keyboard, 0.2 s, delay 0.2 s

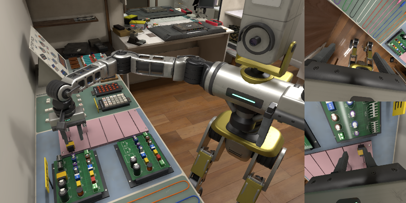R -291 574 584, 1 100 0, -92 1 -40, 42. L 265 313 274, 0 100 0, -75 0 66, 110. Base. Camera 639, 0 57 82, 100 0 0

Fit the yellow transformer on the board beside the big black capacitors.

R> a3 f4 w2
